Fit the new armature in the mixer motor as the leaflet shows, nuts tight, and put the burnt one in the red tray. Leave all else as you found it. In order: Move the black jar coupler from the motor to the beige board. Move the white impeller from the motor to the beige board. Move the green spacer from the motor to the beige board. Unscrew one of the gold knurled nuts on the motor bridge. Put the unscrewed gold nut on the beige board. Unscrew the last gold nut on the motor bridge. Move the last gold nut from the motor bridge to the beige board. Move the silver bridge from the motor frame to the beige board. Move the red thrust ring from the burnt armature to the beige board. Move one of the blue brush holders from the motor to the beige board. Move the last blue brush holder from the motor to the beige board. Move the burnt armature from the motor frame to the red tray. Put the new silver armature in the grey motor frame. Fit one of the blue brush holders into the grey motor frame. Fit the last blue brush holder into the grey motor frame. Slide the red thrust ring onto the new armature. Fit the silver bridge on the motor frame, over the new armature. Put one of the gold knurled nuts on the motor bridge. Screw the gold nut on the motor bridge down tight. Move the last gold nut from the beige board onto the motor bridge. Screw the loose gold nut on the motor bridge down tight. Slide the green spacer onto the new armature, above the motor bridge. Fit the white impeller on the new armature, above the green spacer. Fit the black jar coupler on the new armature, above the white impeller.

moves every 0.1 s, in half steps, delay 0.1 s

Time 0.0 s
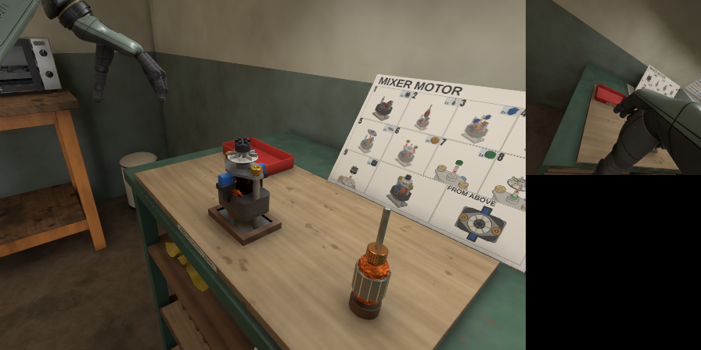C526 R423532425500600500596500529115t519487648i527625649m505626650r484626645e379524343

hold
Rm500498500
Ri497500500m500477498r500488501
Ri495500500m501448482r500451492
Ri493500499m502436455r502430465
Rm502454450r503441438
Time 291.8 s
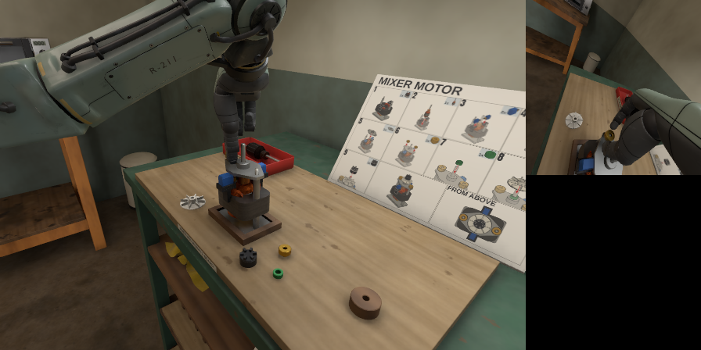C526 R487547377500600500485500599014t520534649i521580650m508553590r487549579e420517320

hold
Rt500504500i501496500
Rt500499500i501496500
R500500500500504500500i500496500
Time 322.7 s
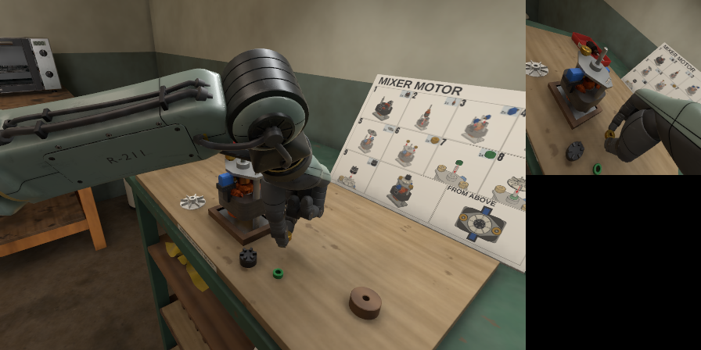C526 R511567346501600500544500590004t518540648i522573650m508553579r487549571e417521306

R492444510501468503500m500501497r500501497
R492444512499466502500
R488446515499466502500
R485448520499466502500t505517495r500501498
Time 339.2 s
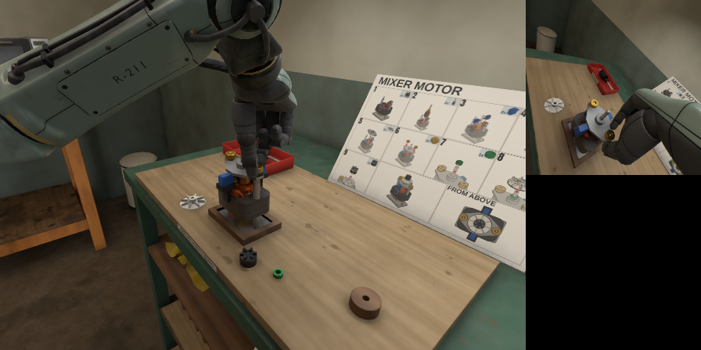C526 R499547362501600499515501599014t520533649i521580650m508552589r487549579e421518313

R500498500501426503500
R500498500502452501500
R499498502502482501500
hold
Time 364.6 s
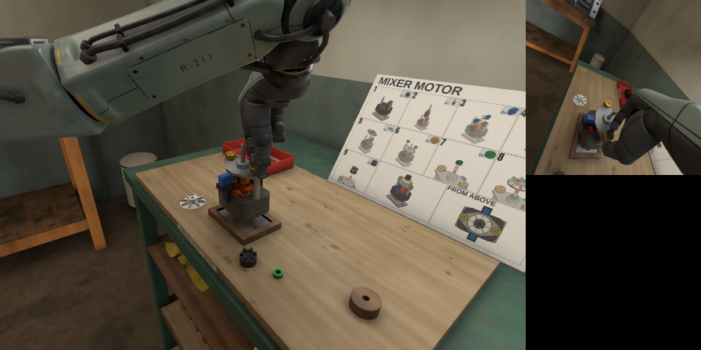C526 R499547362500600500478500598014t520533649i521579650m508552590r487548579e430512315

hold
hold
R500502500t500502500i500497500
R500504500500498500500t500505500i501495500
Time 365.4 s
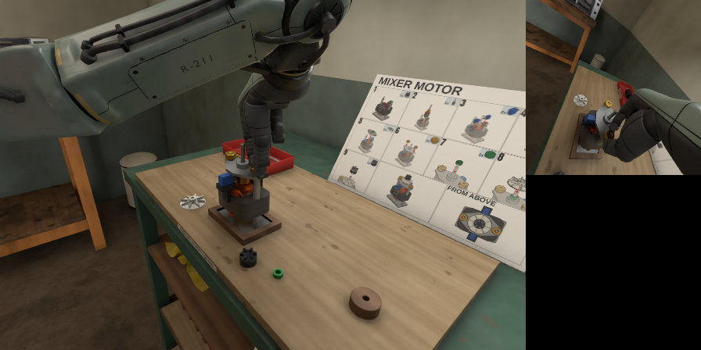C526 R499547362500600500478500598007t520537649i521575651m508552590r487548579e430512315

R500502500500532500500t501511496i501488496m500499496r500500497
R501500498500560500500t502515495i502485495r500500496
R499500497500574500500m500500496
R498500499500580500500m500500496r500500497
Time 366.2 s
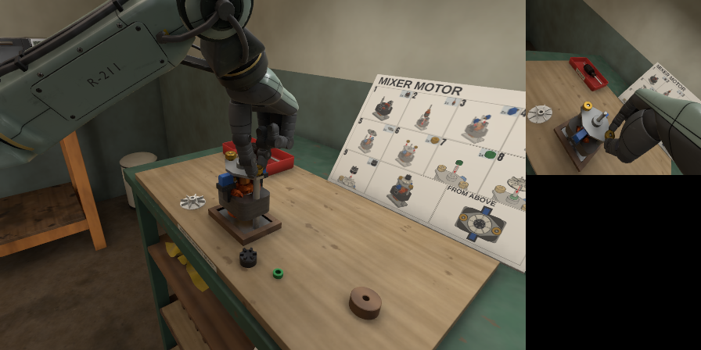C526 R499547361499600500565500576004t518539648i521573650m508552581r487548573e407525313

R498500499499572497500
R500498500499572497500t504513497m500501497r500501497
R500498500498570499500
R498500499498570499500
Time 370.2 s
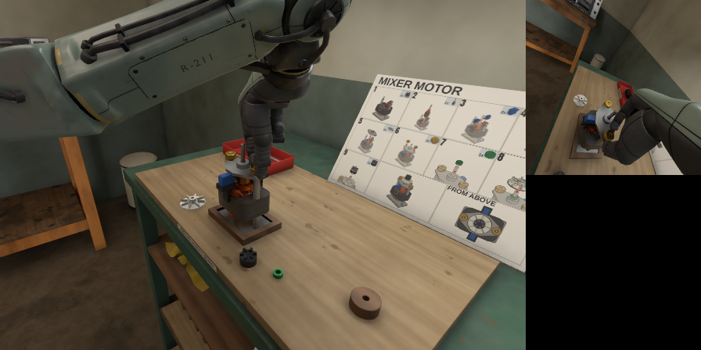C526 R499547362500600500478500598013t519534649i521579650m508552589r487548580e430512315

Rt500504500i500495500
Rt500504500i501495500
R500500500500504500500t500504500i500499500
R500500500500526500500t501508498i502491497m500500499r500500499
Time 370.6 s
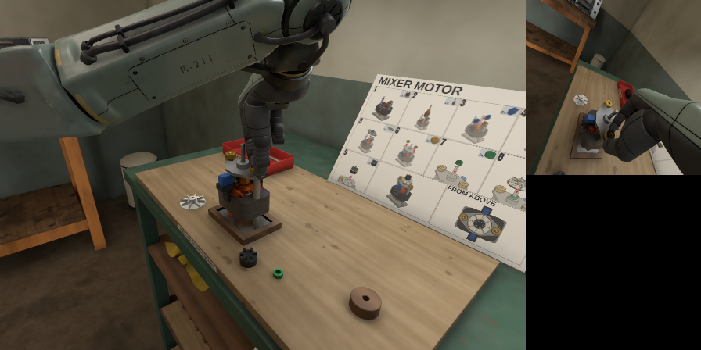C526 R499547362500600500478500598006t520538649i521574651m508552589r487548580e430512315

R500500500500552500500t502517494i503482493m500500496r500500497
R500500500500570500500t503524491i504475490r500500496
R500500500500578500500m500500496r500500496
R498498499501580498500t503524491m500500496r500500496
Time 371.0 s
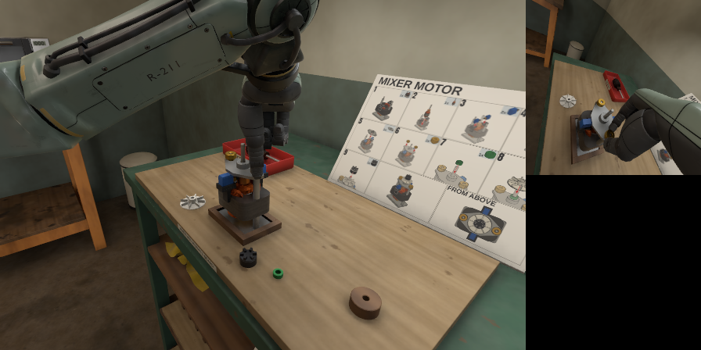C526 R499548362499600500521500598004t519540648i521572650m508553586r487548576e418520312

R498498499501578498500m500500496r500500497
R501498498500576500500m500500496r500500497
R500498500498574499500t505524491m500500496r500501497
R500498500499572497500
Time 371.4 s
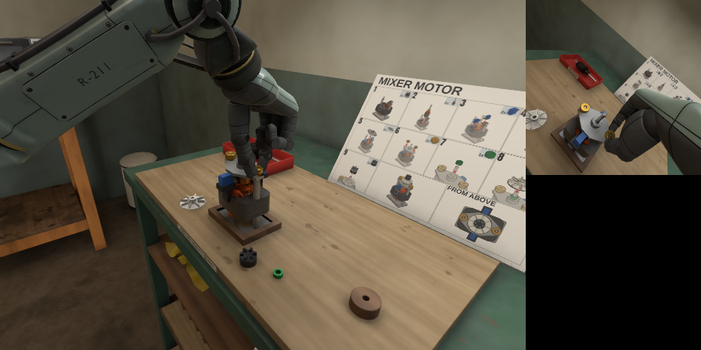C526 R499548361499600501573500569003t518540648i521572650m508553581r487548572e405526313

R501498498499566497500m500500497r500501497
R501498498498552499500t507524491m500501497
R501498498500526500500r499501498
hold
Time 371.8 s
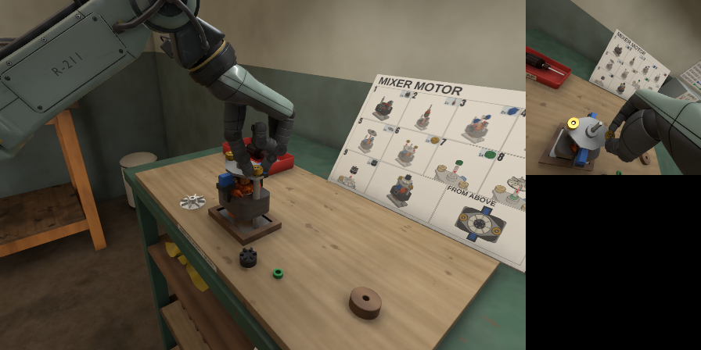C526 R499548362500600500595500531004t516540648i521572650m508553577r487549569e401527315

hold
R501498498498500499500t505515496i502486496
Rt501503499i501498499
Rt500499500i500501500
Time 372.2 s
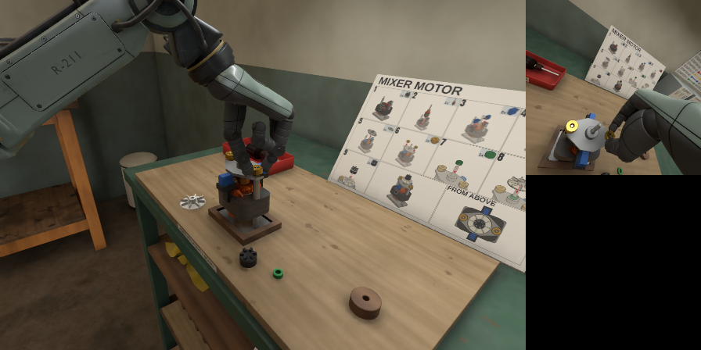C526 R499548362500600500595500531005t516539648i521572650m508554576r486550568e401527315

hold
Ri499500500
Rt500499500i499501500
Rt500496500i499504500
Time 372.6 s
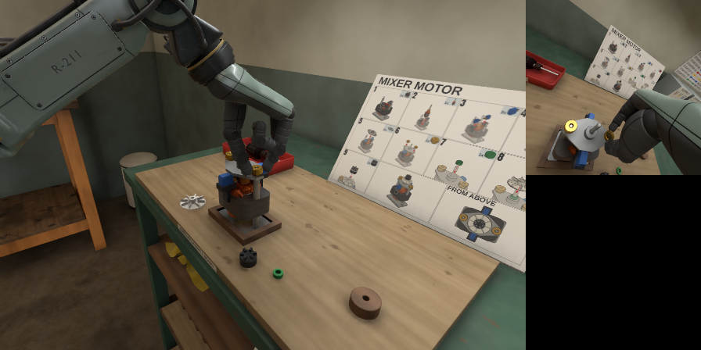C526 R499547361500600500595500530008t516537648i521574650m508554576r486550568e401527316

hold
Rm500500502r501499501
Rt502499500m500498504r501498506
Rt503499500i500501500m500497506r500499507
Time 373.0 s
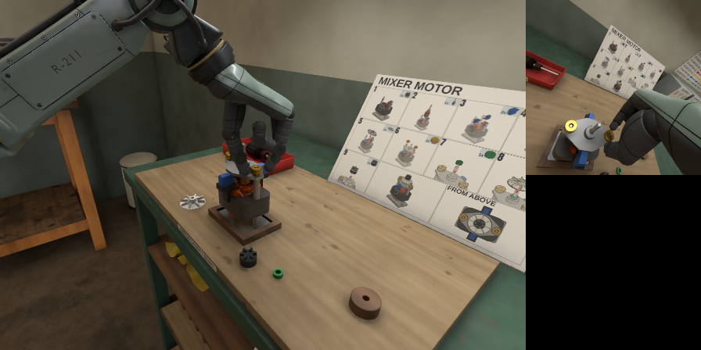C526 R499547361500600500595500530013t516534648i520578650m508553578r487549570e401527315

Rm500497506r500499507
R499496502m500501508r500500506
R500486500m500502505
R498478499m500502504
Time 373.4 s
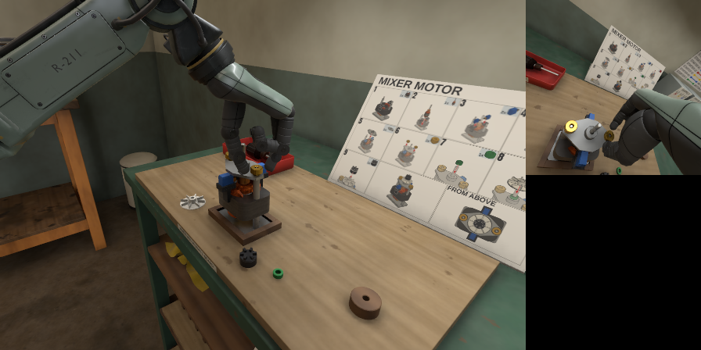C526 R499546361500600500595500531014t519533648i521579650m508552587r487548579e402527316

R500476500m500500503
R500480500
hold
hold
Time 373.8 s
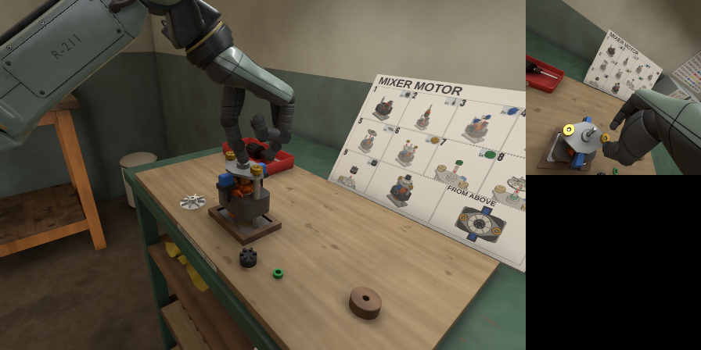C526 R499542361500600500595500531013t519533648i521579650m508552590r487548579e403526316

hold
Rt500497501i499505501
Rt500485503i498519503
Rt500469502i499531501
Rt501462499i500538497
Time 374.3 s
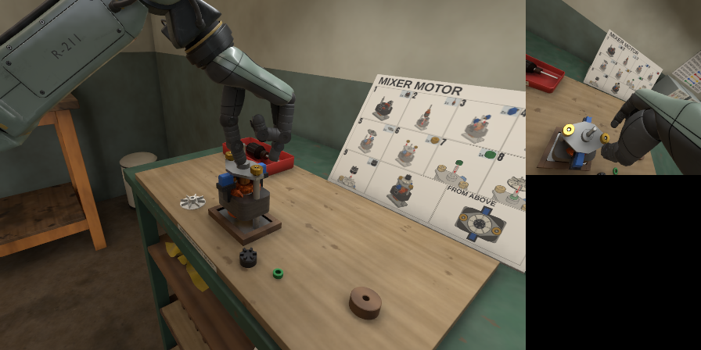C526 R499542361500600500595500531038t519518651i519598653m508552590r487548579e403526316

Rt501469497i501527496
hold
Ri500504499
hold
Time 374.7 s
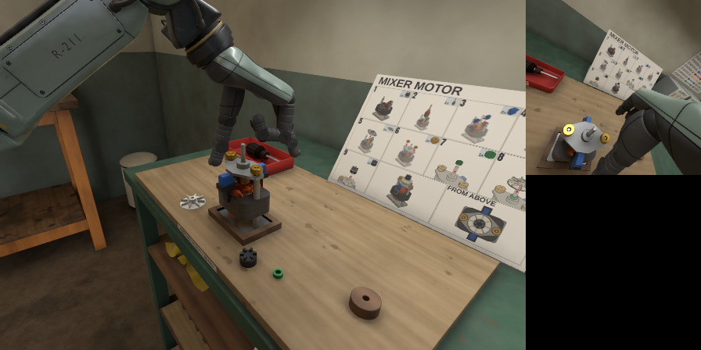C526 R499542361500600500595500531081t520488648i520624649m508552590r487548579e403526316

Rt500502500i500499500
R502500494t500505501i500495501
R505502485t500508501i500492501
R509506474500498500500t500510501i500490501
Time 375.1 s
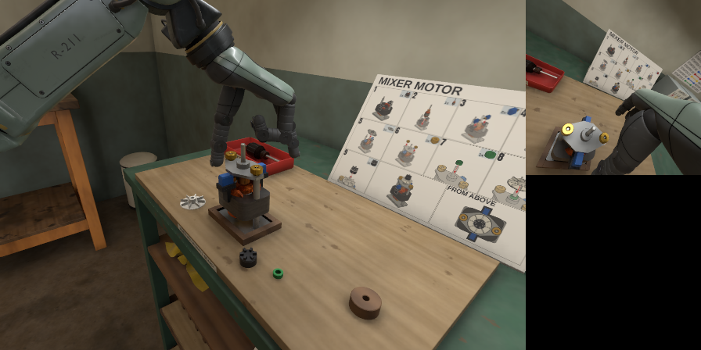C526 R500542360500600500595500531074t520493648i520619650m508552590r487548579e403526316

R514510467500494500500t500511500i500490500
R517520457500490500500t500511500i500490500
R517528451500486500500t500511500i500490500
R518536449500486500500t500509497i500490495
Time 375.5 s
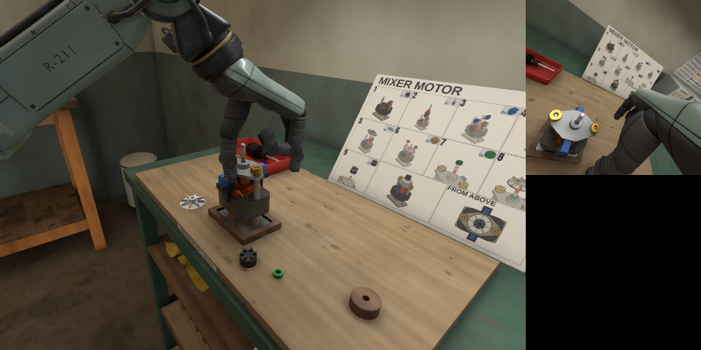C526 R503547350500600500593500538053t520507649i520606650m508552590r487548579e403527312

R517540451500486500500t500510490i500489489
R516546455501486498500t501510484i501490485
R514550458501486498500t501508486i502491486
R512554464500486500500t502506489i502491491
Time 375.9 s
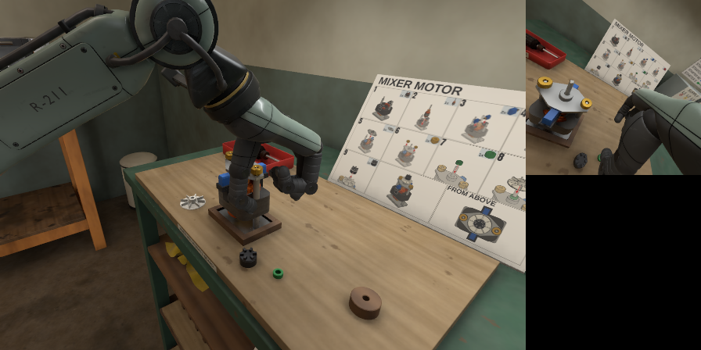C526 R507557340500600500588500548032t521520634i521591634m508552590r487548579e402528307

R511556468500484500500t502507494i502491496
R509558474500484500500t501509497
R507558481500486500500t500509499i501495500
R505552487501490498500i500496500
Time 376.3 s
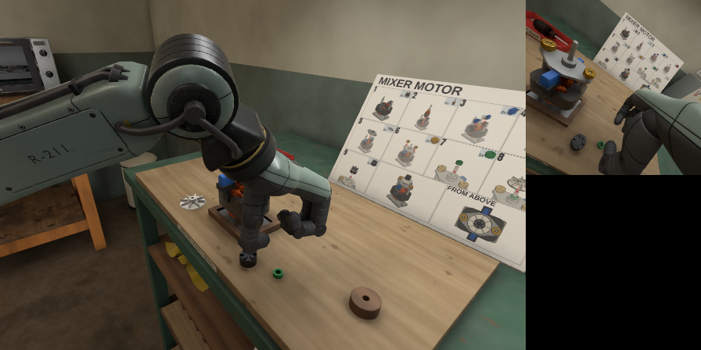C526 R509570334499600500581500558018t522530629i523582630m508552590r487548579e403528304

R503544492501494498500t500498500i500499500
R501532496500496500500t501501499i501495498m500500498r500500499
R500522500t500498500i500499500m499501500r500500501
R500512500t500503501i500500501
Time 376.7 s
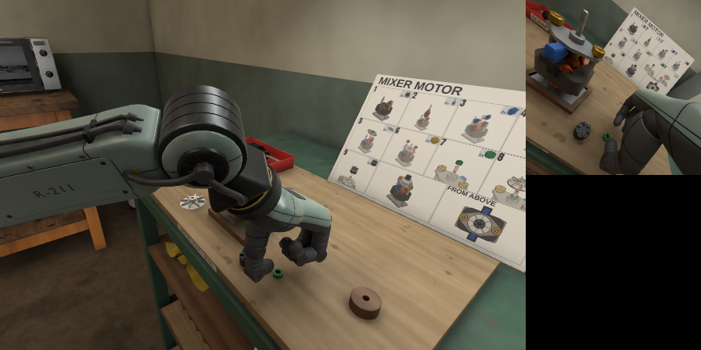C526 R509578333500600500579500561014t523531628i524577629m508552589r487548579e403528304

Rt500504500i500497500m500500499r500500499
Rt500500501i500501500m500500501r499500500
Rt500500499i500501500
Rt499500500m500500501r500500501
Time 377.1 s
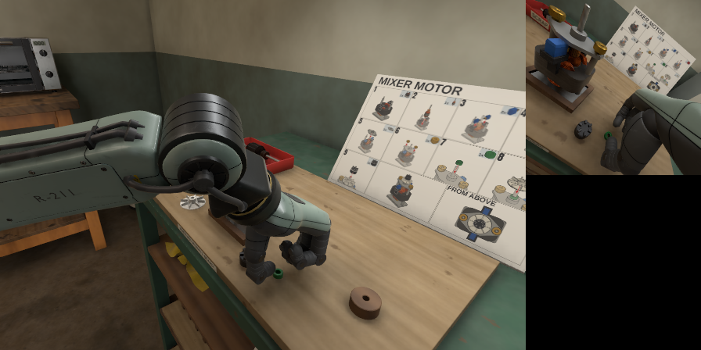C526 R509578333500600500579500561014t522532629i523578630m508552590r486548579e403528304

Rt500501500
R498502499
R497510501
R497518501498498499500
R500518500
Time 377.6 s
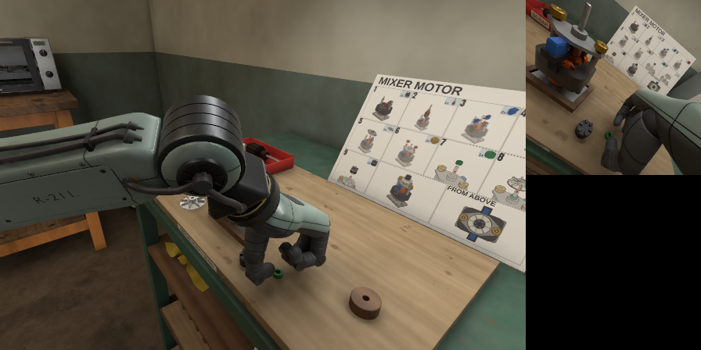C526 R509580333500600500579500561013t522533629i523579630m508552590r487548580e402528304

R500514500500500500500
hold
hold
hold
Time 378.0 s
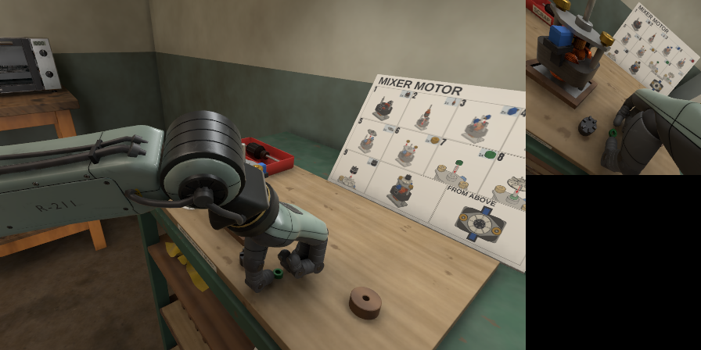C526 R509582333500600500579500561013t522533629i523579630m508552590r487548580e402528304

hold
Rt500503500i500498500
Rt500505500i500495500
hold
Ri501495500
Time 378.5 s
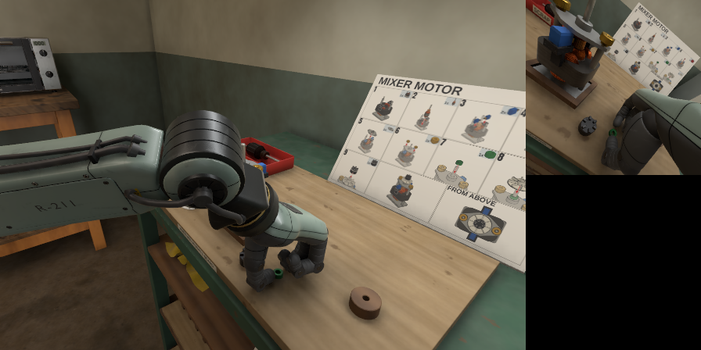C526 R509582333500600500579500561007t522537629i524575630m508552590r487548580e402528304

Ri501495500
Rt500501500i501495500
Rt500502500i500495500
Rt500503500i500495500
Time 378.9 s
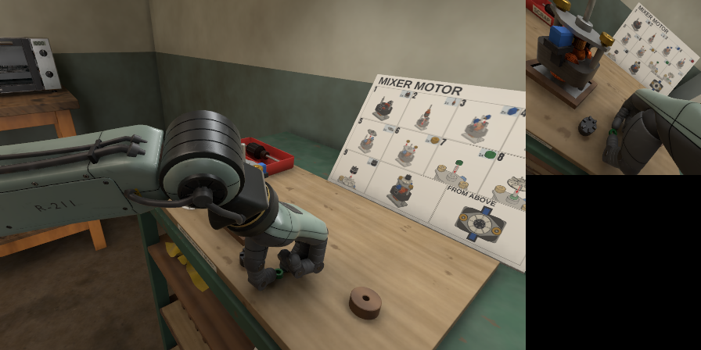C526 R509582333500600500579500561003t522539629i525570631m508552590r487548580e402528304

Rt500501499i500499499
Rt501503498i501497498m500500497r500500497
R500496500t500503498i500498498m500500496r500500496
R500480500t500504499i500496499
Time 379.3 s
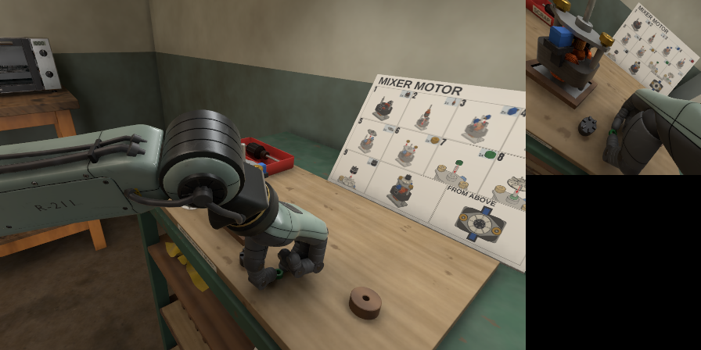C526 R509582333500600500579500561002t522540628i525569630m508552587r487548577e402528304

R499460504t500504499m500500496r500500497
R496438511t501505498i501496498m500500496r500501497
R490422522t501506498i501495498m500500496r500500497
R486416535t501507497i501494497m500500496r500501497
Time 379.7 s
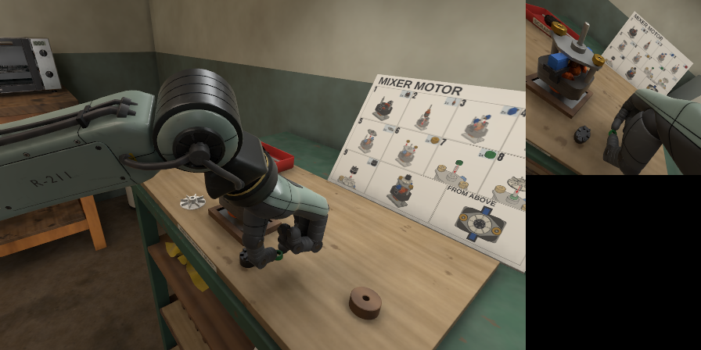C526 R508569336500600500579500561002t522540629i525568631m508552582r487549573e402528304

R482418547t501508497m500500496r500501497
R477422555i501493496r500501497
R474428563t501509496i501492496m500501497r500501497
R472434569
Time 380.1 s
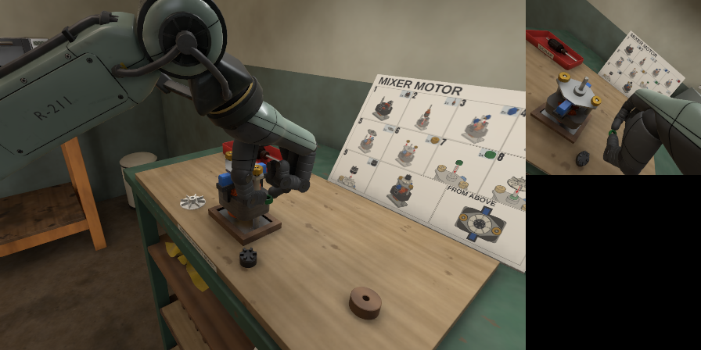C526 R503551348501600500579500561002t522540629i524568631m508553578r487550570e404527308

R470440570m500501498r500501498
R469448572
R471460571
R476476557
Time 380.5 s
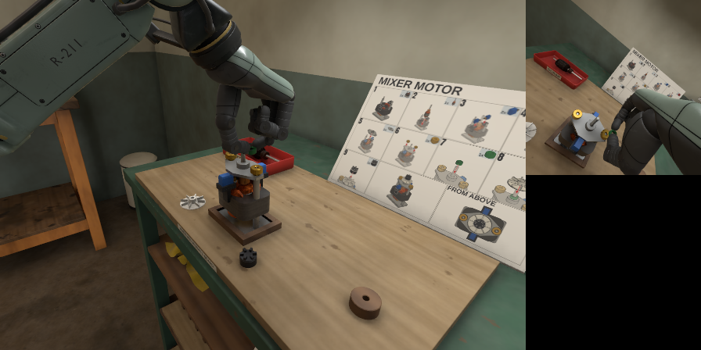C526 R496540363500600500579500561002t522540629i524568631m508554576r487551568e405526315

R482492540
R491504520
R498510506t501507497i501494497r500501499
Rt501504498i501496498r500501500
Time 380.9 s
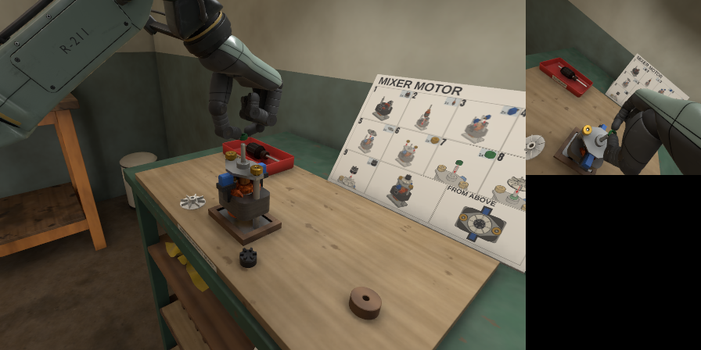C526 R494540369500600500579500561002t522540629i524568631m508554576r487551568e405526317

R500502500m500500501r500500501
Rr500499502
Rm500500502
R500502500
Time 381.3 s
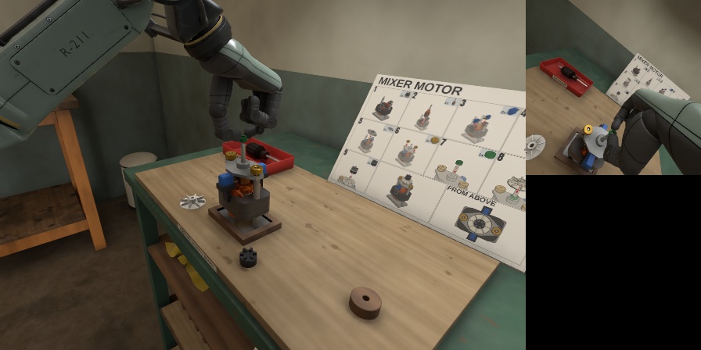C526 R494540369500600500579500561002t522540629i525568631m508554577r487551569e405526317

R499504502
R499508502502502501500
R499512502
R500518500500500500500
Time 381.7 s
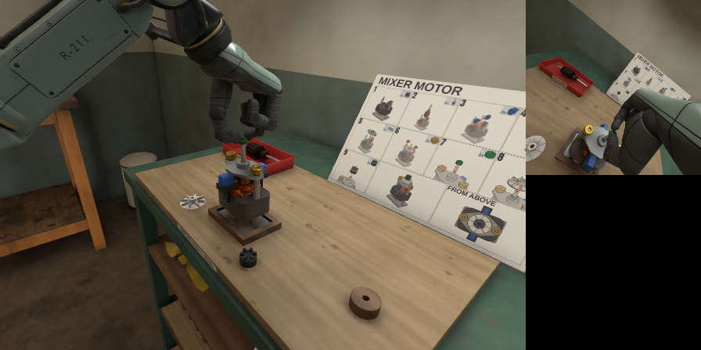C526 R494542370500600501579500561002t522540629i525568631m508554578r487551569e404526316

R500530500
R500538500
R500532500
R500518500
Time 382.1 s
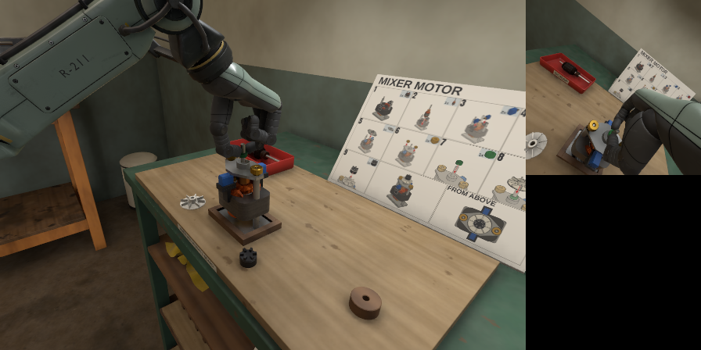C526 R494549369499600500579500561002t522540629i525568631m508554578r487551569e401527315

hold
R500502500
hold
hold
